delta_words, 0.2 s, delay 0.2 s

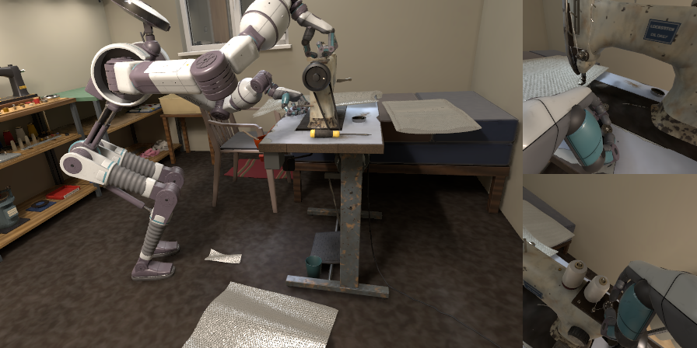R 216 111 1352, 0 100 0, 98 0 -18, 6, tips 24 37 133, 28 72 131, 9 54 93. L 148 371 1565, 24 75 -62, -93 0 -36, 7, tips 25 -38 133, 28 -76 135, 9 -56 78. Base. Camera 1132, -3 39 92, 100 8 0

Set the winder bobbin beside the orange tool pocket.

R left 1 away 1 tipaway 0 close 2t500505500i499504503m500500500 L right 0 tipaway 0 close 7t500496499i499504499m500500500 B500500500
